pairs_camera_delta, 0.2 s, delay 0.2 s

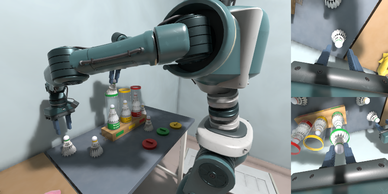R -172 -87 712, -24 86 45, -59 24 -77, 24. L -391 154 633, 0 96 28, -42 26 -87, 44. Base. Camera 461, 0 -96 -29

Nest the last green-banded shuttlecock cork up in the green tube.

R: position x=-20 y=+43 z=+26 rotation rx=-7.9 ry=+3.1 rz=-10.0 grip=-4 | L: position x=+0 y=+2 z=+1
